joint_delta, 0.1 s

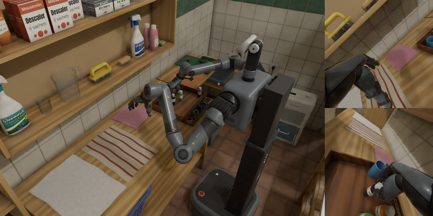R joints 55 53 -61 106 77 -51 -7, 573 -46 915, 0 0 -100, 41 91 0, 14, tips 16 32 123, 25 62 124, 6 63 124, -13 40 60. L joints 6 50 19 133 53 -101 23, 479 378 1084, 0 0 -100, -100 0 0, 96, tips 17 13 122, 29 -106 123, 6 -107 125, -18 -107 121. Torso joints 664. Base. Camera -316 1133 1969, 51 -60 -62, -77 -64 0

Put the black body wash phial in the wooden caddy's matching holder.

R501503502504502498502486t501506498i500496499m500496499r500501498 B500500500
